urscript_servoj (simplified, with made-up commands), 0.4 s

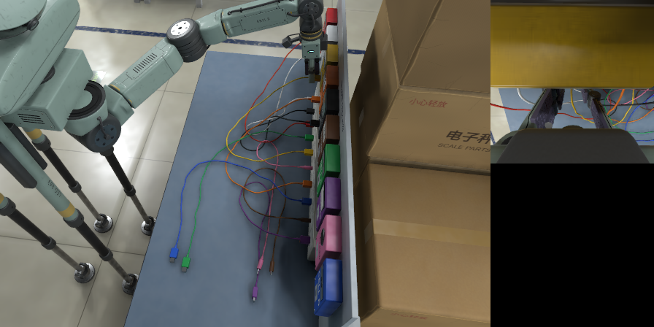R joints -60 102 77 54 -93 -98 4, 813 346 187, 17 0 -99, 1 -100 0, 28. Torso joints 617. Base. Camera 718 -568 975, -7 56 -82, 99 14 0
servoj([-1.0444, 1.7818, 1.3407, 0.9405, -1.6231, -1.7082, 0.0649])
rq_move(195)
set_torso([0.617])
set_base([0.000, 0.000, 0.0000])

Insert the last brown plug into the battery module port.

servoj([-1.1666, 1.8183, 1.2553, 1.1583, -1.6965, -1.7882, 0.0729])
rq_move(210)
